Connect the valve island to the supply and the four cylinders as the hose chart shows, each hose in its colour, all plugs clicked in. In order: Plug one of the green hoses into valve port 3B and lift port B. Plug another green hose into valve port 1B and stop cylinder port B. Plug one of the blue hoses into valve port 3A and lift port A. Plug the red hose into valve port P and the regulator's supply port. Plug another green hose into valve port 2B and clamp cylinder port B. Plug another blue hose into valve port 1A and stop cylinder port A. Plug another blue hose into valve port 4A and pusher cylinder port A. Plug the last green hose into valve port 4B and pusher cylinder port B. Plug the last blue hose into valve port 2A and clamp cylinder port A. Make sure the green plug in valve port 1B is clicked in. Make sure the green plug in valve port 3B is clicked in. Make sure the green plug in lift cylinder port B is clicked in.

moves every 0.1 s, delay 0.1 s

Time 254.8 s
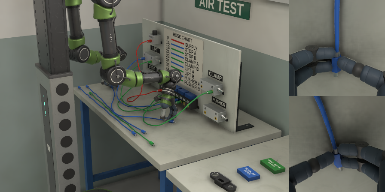C521 R531734763512599502558491581010t500486629i512512630m488514631e462659734 L445735899507599509402509484003t500509626i512489630m488488631e406659831

R499502499
R500502500
Rt500499500
hold
R499500499
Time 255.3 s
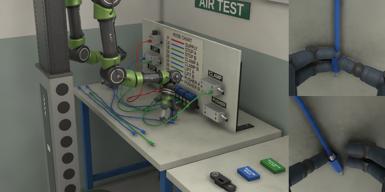C521 R531735763512599502558491581023t500480630i512519631m488520631e462659734 L445735899507599509402509484003t500509626i512489630m488488631e406659831

hold
hold
Rt500499500
hold
R500499499501496501500
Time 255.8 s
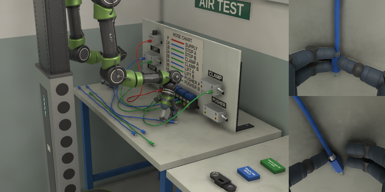C521 R531735763512599502558491581023t500479629i512520631m488520631e462659734 L445735899507599509402509484003t500509626i512489630m488488631e406659831

R501498498502490503500
R502498496502484504500
R503498495502481505500
R503498496502482504500
R503499497502485503500
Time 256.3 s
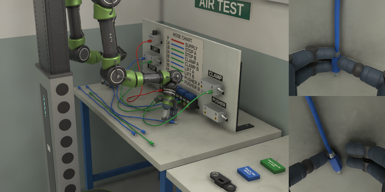C521 R532734762506600506543492590024t500479629i512520631m488520631e462659734 L445735899507599509402509484003t500509626i512489630m488488631e406659831

R501500498501490502500
hold
R500500499
hold
hold
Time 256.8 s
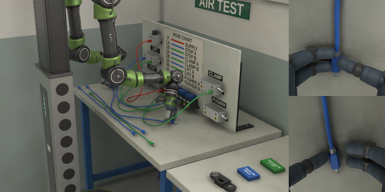C521 R533735762503600508532491594024t500479629i512520631m488520631e463659734 L445735899507599509402509484003t500509626i512489630m488488631e406659831

R498500497499496496500t500505500i500495500m500495500
R498501496498493492500
R497501497498493492500t500505500i500495500m500495500
Rt500505500i500495500m500494500
R499499499t500505500i500495500m500494500
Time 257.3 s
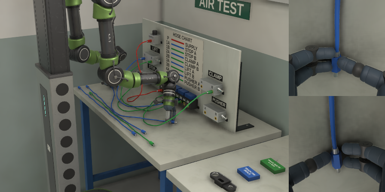C521 R532735761510599507525491596012t500485629i512514631m488514631e458659732 L445735899507599509402509484003t500509626i512489630m488488631e406659831

Rt500505500i500495500m500494500
Rt500501500i500495500m500499499
Ri500499500m500499499
Rt500504497i500497498m500496497
Rm500495498
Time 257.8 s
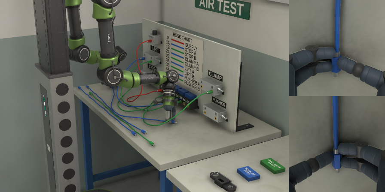C521 R533735761510599507525491596008t500486630i512510631m488512631e458659732 L445735899507599509402509484003t500509626i512489630m488488631e406659831

hold
Rt500505498
Ri500497499m500495498
Rt500506497i500497498 L499498499
R499494499i500496498m500494497 L499494499
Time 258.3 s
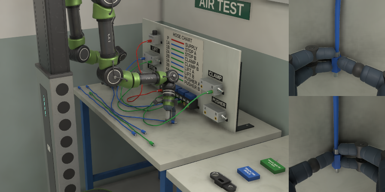C521 R533735761510599507525491596006t500488629i512510631m488511631e458659732 L445735899507599509402509484003t500509626i512489630m488488631e406659831

R499488500 L500488500
R500479502500500499500t500507496i500495497m500493496 L501481502
R500472506499500498500 L504475504501500500500
R501461512499500493500 L506468508503500500500
R500453519499500488500t500508496i500494497m500492496 L509463511505500500500
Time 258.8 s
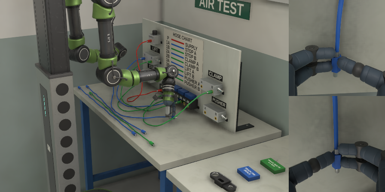C521 R533723763515599506524491597005t500488628i512510630m488511631e457659731 L447725901507599511402509484003t500509626i512489630m488488631e406659830

R499448526500498484500 L509461513505504498500
R498449531502495482500 L510463513503509497500
R497454534505491485500t500509495i500493496m500491495 L509468513500515497500
R497461535506489489500 L508473512498518498500
R497468534506487494500t500510494i500492495m500490494 L507478511496520497500
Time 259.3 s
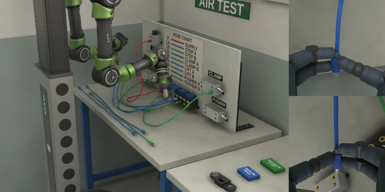C521 R533705776534593511514483598005t500489628i512510631m488512632e454659728 L451712906512598512401513499003t500509626i512489630m488488631e407659832

R497473533505487497500 L507482510496521496500
R496478532504486499500 L507486508496521495500
R496481531503487499500t500511493i500490494m500488493 L507489505497521495500
R495484530502487500500 L506491504497520495500
R495486529501487501500 L506492503497520495500
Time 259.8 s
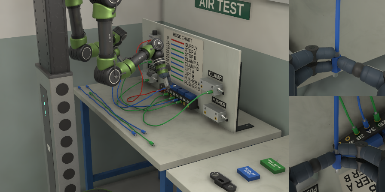C521 R531695790533591523494478597004t500490627i512510631m488512632e457659731 L454706909521598501406520528003t500509626i512489631m488488631e409659834

R494488529501486502500 L506494503497520495500
R494491529500486502500t500512492i500489493m500487492 L506495503496521495500
R494493529500486503500 L506497502496521495500
R493494529499487503500 L506498502496521495500
R493495530499487504500t500513492i500488493m500486492 L507499501496520495500
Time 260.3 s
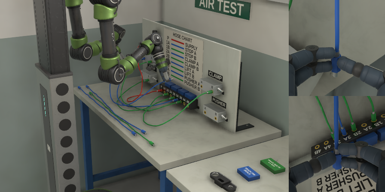C521 R529691804525593529475478594003t500490627i512510631m488512632e461659737 L457704911527596487421529554003t500509626i512489631m488488631e410658836

R492497530498487504500 L507500500496520495500
R492499530498486505500t500514491i500487492m500485491 L507501500496520496500
R492501530497486506500 L507502500496521496500
R491503531497487507500 L508503499495521496500
R490506533496487508500t500515490i500486491m500484490 L509505498495520496500
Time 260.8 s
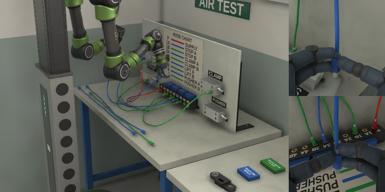C521 R525691817512595528458479588003t500491627i512510631m488512632e467657747 L461705911526593473443538573003t500509626i512489631m488488631e411658840

R488510536497488508500 L511508498496519496500
R487516540497489508500 L513511497496516497500
R485526542497493508500 L517515495497511499500
R484535542496497509500 L521518493
R486545537496499508500 L526522492499501501500
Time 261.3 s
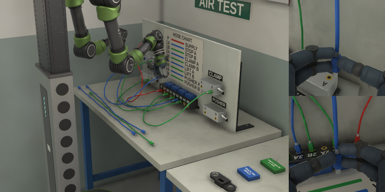C521 R519700835496597523449478583003t500491627i512510631m488512632e472653761 L467711909522590462461544581003t500509626i512489631m488488631e414657844

R489551529497500507500 L528523492500500501500
R493551520 L529521494500500501500
R496547512500500503500 L527518496
R499538507500500501500 L523513498
R500528503 L518509499
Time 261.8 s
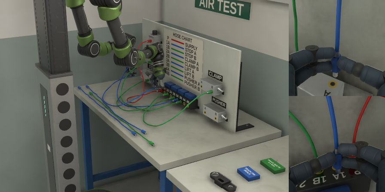C521 R516721844489597520450477584003t500491627i512510631m488512632e476648771 L479720908521590461461544581003t500509626i512489631m488488631e420656848

R501517502 L511505499
R501510500 L507503500
hold
R500501499
hold
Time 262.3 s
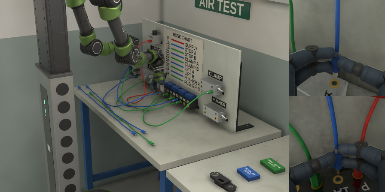C521 R517727845489597520450477584003t500491627i512510631m488512632e477646773 L483722908521590462461544581003t500509626i512489631m488488631e422655849

hold
hold
hold
R500499498 L499498498
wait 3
R503499499501499497500 L504499500501500499500
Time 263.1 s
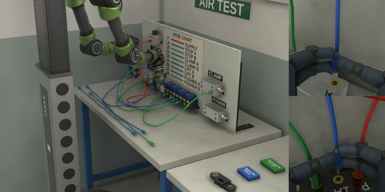C521 R517727845489597520450477584003t500491627i512510631m488512632e477646773 L483721908521590462461544581003t500509626i512489631m488488631e422655849

R505499500502498496500 L507499502501500498500
R506499501502498496500 L508499503501500498500
R506500501502498498500 L507499503
R505500501 L505499502501500499500
R505500501 L505499501
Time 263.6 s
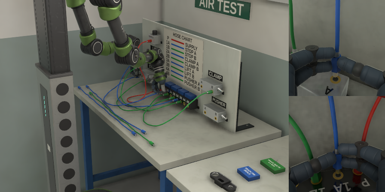C521 R519727846492597522447478582003t500491627i512510631m488512632e477647773 L485721909523590462461544581003t500509626i512489631m488488631e423654850

R505499502 L504499501
R505498502 L505499501
R506498502 L505499502
R507498502 L507498502
R509498504 L509497503
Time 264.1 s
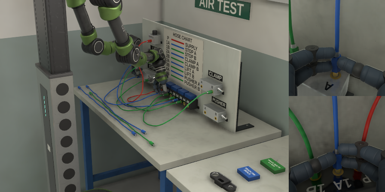C521 R521727847492597522447478582003t500491627i512510631m488512632e479645775 L487722910523590463461544581003t500509626i512489631m488488631e425654852

R511498505 L511497505
R513498506 L512497506
R513498506 L512497506
R512498506 L512497506
R512498506 L512497506
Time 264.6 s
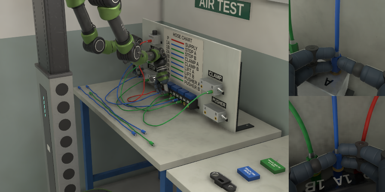C521 R523726848492597521447478582003t500491627i512510631m488512632e481643778 L489721911522590462461544581003t500509626i512489631m488488632e427652854

R510498505 L511497505
R507498503 L508497503
R504498501 L503497501
R500499499 L499498499
R498499498 L498498498
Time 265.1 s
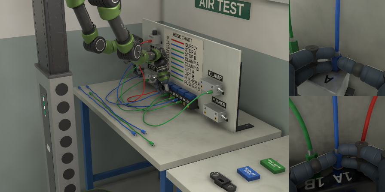C521 R523726848492597521447478582003t500491627i512510631m488512632e481643777 L490722912523590463461544581003t500509626i512489631m488488632e427652854

R497500497 L497499497
hold
hold
hold
Rt500513491i500487492m500485490 Lt500487491i500512492m500514491
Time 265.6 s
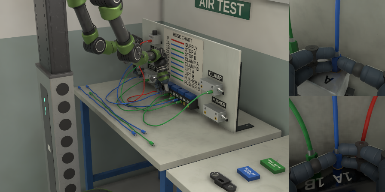C521 R523726848493597522447478582003t500491627i512510631m488512632e480644776 L490722912523590463462543581003t500509626i512489631m488488632e426653853

R499500498t500504497i500496496m500494494 Lt500497497i500504496m500506495
Rt500493501i500506499m500504497 Lt500508502i500494499m500496498
R498499497t500488503i500509500m500508499 L497498498t500512503i500491500m500492499
R497496496t500487504i500510501m500508499 L496495498t500513504i500490501m500492499
R496492494t500488504i500507501 L494491500t500508502i500494501
R495483489t500490503i500503500m500502500 L489483502t500502500m500498500
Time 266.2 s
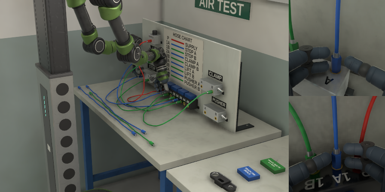C521 R522725848493597522447478582022t500481629i512520631m488520631e479645775 L488720911523590463462543581024t500522630i512481630m488480630e425653852

R493474483500501500500t500492502 L482475504
R492467473501506500500t500496501 L472468505500495501500t500499500
R492466465501512500500t500502499 L465465505501489502500
R494470461502517500500t500505499 L461468504501484503500
R497476461502519500500 L463474504501481504500
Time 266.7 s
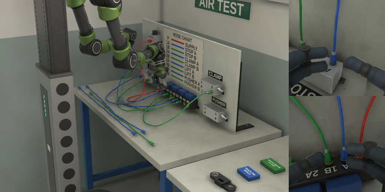C521 R520713837496597524457477587027t500476630i512520630m488520630e473652762 L477708914525591466453542577024t500521629i512480630m488480630e420655849

R499484467503518500500 L469482502501483504500
R500490474504515499500 L476489501501486504500
R499493479505512499500 L480493499501488503500
R499494480505511498500 L482494499501489503500
R498495480505511498500 L481495497501489502500
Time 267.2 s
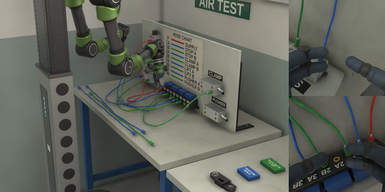C521 R520708825503595530477472593024t500479630i512520630m488520630e469656751 L466703915528592474435538565024t500521629i512480630m488480630e415657846

R497496481505511498500 L481496496501489502500
R497496481505511498500 L482497496501489502500
R496497480506512498500 L482498496501489503500
R494498476506515499500 L477499495501486504500
R492499472507518499500 L473500494502482504500
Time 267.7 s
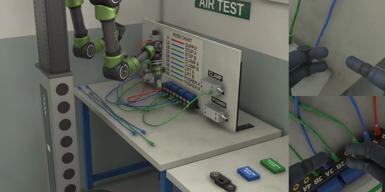C521 R519707817512592536493464593024t500479630i512520630m488520630e464658741 L458702914528594480423535553024t500521629i512480630m488480630e412658842

R490499469507521500500 L469501491502479504500
R488500468507522500500 L468502490502478504500
R487502469506522501500 L468503490502478505500
R486503469505522502500 L469505491502478505500
R487504470504522503500 L469506490502478505500
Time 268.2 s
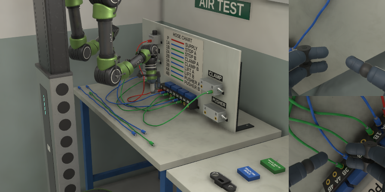C521 R514707804524589539522456587024t500479630i512520630m488520630e455659728 L444703911527596492408528527024t500521629i512480630m488480630e407659834

R486504470504522503500 L470507490502478504500
R486505470503522503500 L470508490502478504500
R485505470502522504500 L469508489502478504500
R484506469502522504500 L468509488502478504500
R484506469501522504500 L468510488503478504500
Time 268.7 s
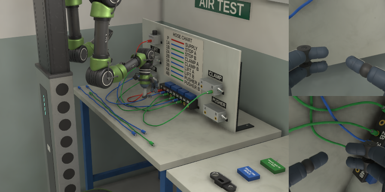C521 R508709791532589534552454572024t500479630i512520630m488520630e446657718 L431707906522598503403522495024t500521629i512480630m488480630e403659826

R484506468500522505500 L467511488503478504500
R484505467499522505500 L466512488503478504500
R483506464498521505500 L464513488502479505500
R482507463498520505500 L463514488501480505500
R484507465498518505500 L466514488500482504500
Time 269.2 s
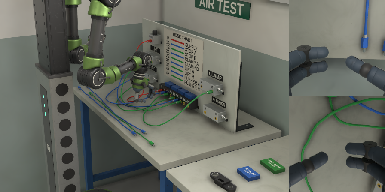C521 R501712777534591522575459552024t500479630i512520630m488520630e437654710 L416712902513598513408517465024t500521629i512480630m488480630e401658818

R486506470498514505500 L470512489500486503500
R490505478498509503500 L478509492500491502500
R494504486 L486505495
R497502493 L493503498
hold
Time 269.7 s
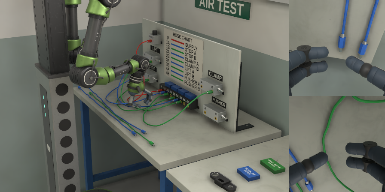C521 R497714767533593515583464542024t500479630i512520630m488520630e431652707 L407716899509599514413514453024t500521629i512480630m488480630e402658815

R500500499
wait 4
R500500500
L500500500
hold
hold
L499500500
L499500502 B500498500
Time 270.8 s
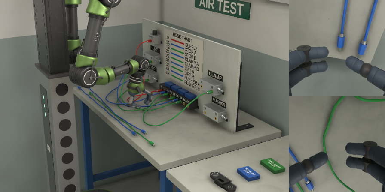C521 R497714767533593515583464542024t500479630i512520630m488520630e431652707 L407717899509599514413514453024t500521629i512480630m488480630e402658815

L498499503 B500496500
L497499505 B500494500
L496499506 B500493500
L495499508 B500491500
L494499510 B499490500
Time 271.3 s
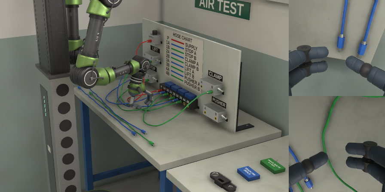C521 R499714764533593515583464542024t500479630i512520630m488520630e433652704 L407717899509599514413514453024t500521629i512480630m488480630e404658814

L494499512 B499488500
L493499514 B499487500
L492499515 B500486500
L492500515 B500485500
L492500517 B500484500
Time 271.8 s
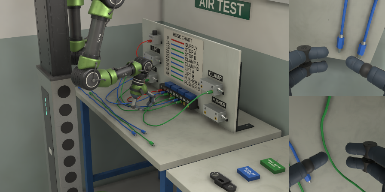C521 R502714758533593515583464542024t500479630i512520630m488520630e436652698 L407717898509599514413514453024t500521629i512480630m488480630e408659813

L491500517 B499484500
L490499517 B499484500
L490499517 B499484500
R499500500 L490499518 B500484500
L491499518 B500484500
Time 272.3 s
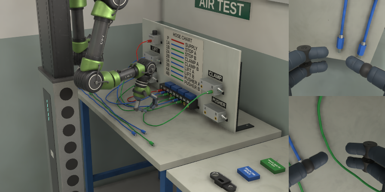C521 R506714750533593515583464542024t500479630i512520630m488520630e440652690 L407717898509599514413514453024t500521629i512480630m488480630e413659813

L492499517 B499485500
L492500515 B499486500
L492500514 B500487500
L492500513 B500488500
L494499512 B499489500
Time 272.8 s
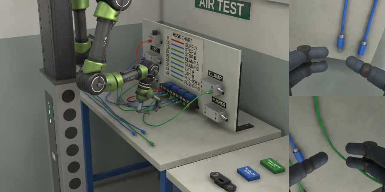C521 R509714744533593515583464542024t500479630i512520630m488520630e443652683 L407717899509599514413514453024t500521629i512480630m488480630e416659813

L495499510 B499490500
L495499508 B500492500
L496499506 B500495500
L497500505 B500497500
hold
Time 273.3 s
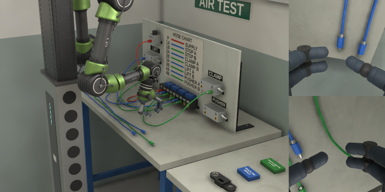C521 R511714740533593515583464542024t500479630i512520630m488520630e445652680 L407716899509599514413514453024t500521629i512480630m488480630e417658813

hold
hold
hold
hold
R491510494497498503500
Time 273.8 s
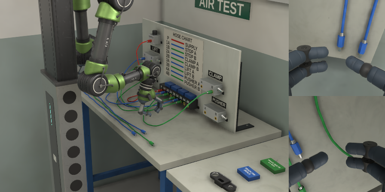C521 R511714740533593515583464542024t500479630i512520630m488520630e445652680 L406717899509599514413514453024t500521629i512480630m488480630e418658814

R482519490494495506500
R475527487492493508500
R474526487492493508500
R481519491
hold
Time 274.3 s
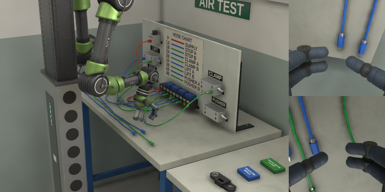C521 R502724736523597508582476552024t500479630i512520630m488520630e446652677 L406717899509599514413514453024t500521629i512480630m488480630e418658814

R497503498
hold
hold
R492509494497500503500 L500504499
R485518490494499506500 L500509499
R485520490494499506500 L500513499
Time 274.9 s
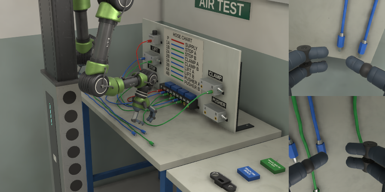C521 R500726735521598506582479553024t500479630i512520630m488520630e447652677 L406717899509599514413514453024t500521629i512480630m488480630e418658814

R491515494496500504500 L500514499
R497511498 L500513500
R501509500499500501500 L500513499
R505506502 L500513499
R507503504 L500514499
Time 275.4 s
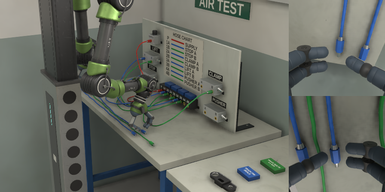C521 R497732733516599501583486554024t500479630i512520630m488520630e449653679 L406724899509599514413514453024t500521629i512480630m488480630e418658814

R507502504 L501518500
R504503502 L502523500
R500504499 L502522500
R496506497 L501518500500500500500
R495506497 L500513500
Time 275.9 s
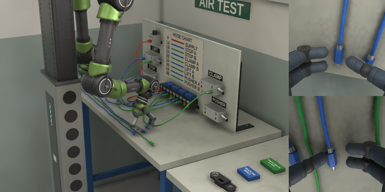C521 R499734734516599501583486554024t500479630i512520630m488520630e450654680 L407732899509599514413514453024t500521629i512480630m488480630e418658816

R496506497 L499509499
hold
L500502499
L500502499
Rt500497502
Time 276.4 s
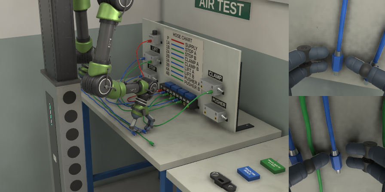C521 R498735734516599501583486554022t500481628i512520630m488520630e450653680 L407735900508599514413514453022t500520628i512480630m488480630e418658816

hold
Rt500501502i500496500m500496500 L500501499500500500500t500498501i500504500m500504500
R500500499499499502500t500503502i500495500m500495500 L500500499499500502500t500497501i500505500
R500499499498499503500m500495500 L501498499498499505500t500497501m500504500
R501499499498499503500t500504501i500495500m500495500 Lt500496501i500505500m500505500
Rt500505500i500495500m500495500 Lt500496500i500505500
Rt500505500i500495500m500495500 L500499499499500501500t500495500i500505500m500505500
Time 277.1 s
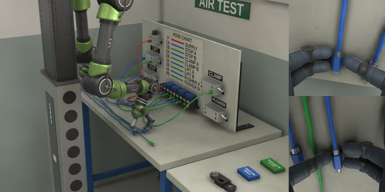C521 R498735733513599499583490555012t500485630i512515630m488514631e450654681 L407735899504599512413509452013t500516629i512486631m488485630e418658817

Rt500500499i500495500m500499500 Lt500495500i500505500m500505500
Rt500499500i500495500m500501500 L499499499t500501500i500502500m500500501
Rt500504498i500498499m500497498 Lt500494496i500505497m500504497
Rt500506498 Lt500487490i500510493m500510493
Lt500482486i500514491m500514491
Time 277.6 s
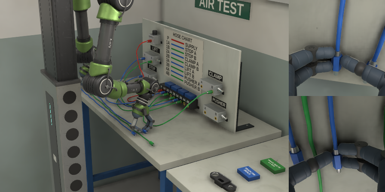C521 R498735733512599499583490555007t500487629i512510631m488513631e450654681 L407735899503599511413508452006t500512628i512490630m488488630e418657818

Rm500496499 Lt500483488
Rt500504497i500497498m500496498 Lt500485490
Rt500505497m500495498
R500499499i500496498 L500498499
R500494500502500499500 L500493499m500515491
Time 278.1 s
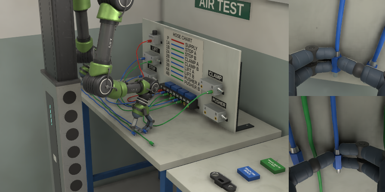C521 R498735733512599499583490555006t500489629i512511630m488513631e450654681 L407735899503599511413508452004t500509626i512489630m488487631e418657818

R501488500503500497500t500506497m500494497 L500487499
R504482501504500495500 L503480497501500500500
R508477503505500493500t500507496i500495497m500493496 L506473495503500501500
R513469506505501489500 L512463492507500503500
R517463507504501486500 L517453490511500506500
